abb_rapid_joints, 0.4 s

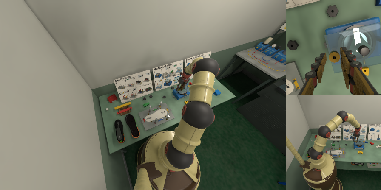R joints 30 38 27 71 0 44 148, 619 -347 148, 0 -1 -100, 3 -100 1, 33. Torso joints 385. Base. Camera 50 174 1014, 54 -10 -84, -18 -98 0
MoveAbsJ [30.5,38.4,26.5,71.0,-0.4,43.7,148.1], vmax, fine, tool0;
g_MoveTo 32.9;
Set_torso [384.6];
Set_base [0.0,0.0,0.0];

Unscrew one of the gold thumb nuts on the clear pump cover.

MoveAbsJ [30.5,38.3,26.6,71.1,-0.2,43.5,164.5], vmax, fine, tool0;
Set_base [0.2,0.0,0.0];
